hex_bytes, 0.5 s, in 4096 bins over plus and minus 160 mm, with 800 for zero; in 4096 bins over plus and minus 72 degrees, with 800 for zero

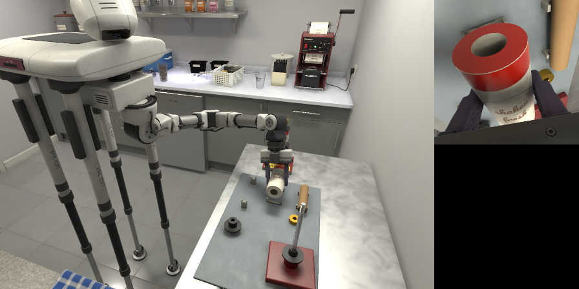R 218 606 757, 3 89 -45, 91 -21 -35, 55. Base. Camera 687, -1 50 86, 100 1 0

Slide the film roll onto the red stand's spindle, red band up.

56E91962788C94A99294B800800800
